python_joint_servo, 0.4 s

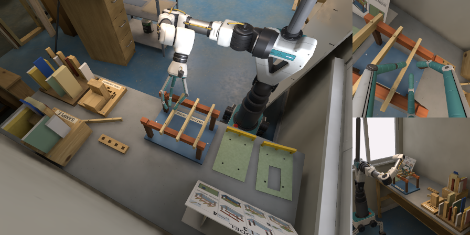R joints 98 87 -66 121 -94 79 -61, 530 -344 230, 59 7 -81, 10 -99 -1, 30, tips 0 -21 199, 18 11 200, -19 10 199. Torso joints 250. Base. Camera 918 -46 927, -43 -30 -85, -51 86 -5
arm.servo_j([1.719, 1.524, -1.152, 2.117, -1.640, 1.381, -1.060])
arm.gripper.move(0.030)
arm.move_thumb(0.000, -0.021, 0.199)
arm.move_index(0.018, 0.011, 0.200)
arm.move_middle(-0.019, 0.010, 0.199)
torso.move(0.250)
base.move(0.000, 0.000, 0.000)

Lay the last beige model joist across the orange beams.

arm.servo_j([1.681, 1.550, -1.146, 1.978, -1.739, 1.389, -1.018])
arm.move_middle(-0.018, 0.011, 0.199)
